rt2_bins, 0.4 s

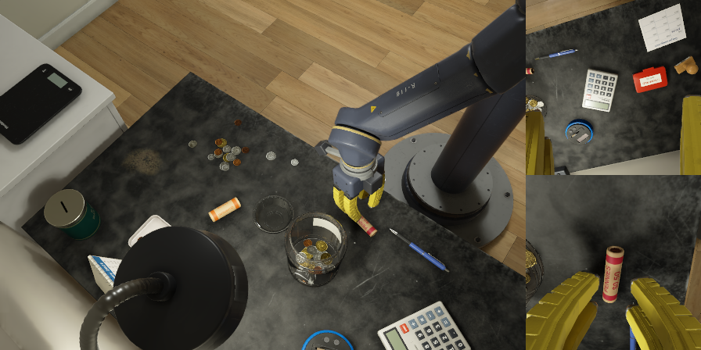R 581 -250 63, 8 18 -98, -90 43 0, 28. L 687 64 387, 0 0 -100, 38 93 0, 110. Camera 993 -218 930, -40 -26 -88, -44 90 -7

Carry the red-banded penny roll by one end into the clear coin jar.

0 143 158 111 128 128 128 194 128 128 128 128 128 128 0
